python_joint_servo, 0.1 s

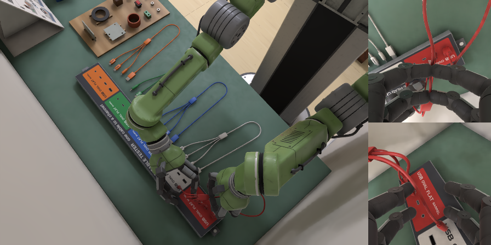R joints 5 7 56 19 81 -86 55, 635 -45 72, 28 77 -57, 74 -56 -38, 37, tips 18 -26 147, 18 26 147, -18 26 147, -18 -26 146. L joints -16 16 45 54 136 133 14, 599 30 139, 13 -12 -98, 69 72 0, 0, tips 18 7 132, 18 -4 132, -18 -6 132, -18 7 133. Torso joints 721. Base. Camera 782 -5 980, -32 -17 -93, -61 79 6
right.servo_j([0.083, 0.114, 0.983, 0.339, 1.411, -1.509, 0.961])
right.gripper.move(0.037)
right.move_thumb(0.018, -0.026, 0.147)
right.move_index(0.018, 0.026, 0.147)
right.move_middle(-0.018, 0.026, 0.147)
right.move_ring(-0.018, -0.026, 0.146)
left.servo_j([-0.276, 0.278, 0.782, 0.938, 2.369, 2.323, 0.252])
left.gripper.move(0.000)
left.move_thumb(0.018, 0.007, 0.132)
left.move_index(0.018, -0.004, 0.132)
left.move_middle(-0.018, -0.006, 0.132)
left.move_ring(-0.018, 0.007, 0.133)
torso.move(0.721)
base.move(0.000, 0.000, 0.000)

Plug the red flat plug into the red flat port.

right.servo_j([0.079, 0.083, 1.004, 0.361, 1.410, -1.508, 0.943])
right.gripper.move(0.058)
right.move_thumb(0.018, -0.039, 0.147)
right.move_index(0.018, 0.039, 0.147)
right.move_middle(-0.018, 0.039, 0.147)
right.move_ring(-0.018, -0.039, 0.146)
left.servo_j([-0.276, 0.277, 0.782, 0.940, 2.370, 2.323, 0.252])
left.move_thumb(0.019, -0.008, 0.120)
left.move_index(0.018, 0.018, 0.114)
left.move_middle(-0.018, 0.017, 0.114)
left.move_ring(-0.018, -0.015, 0.114)
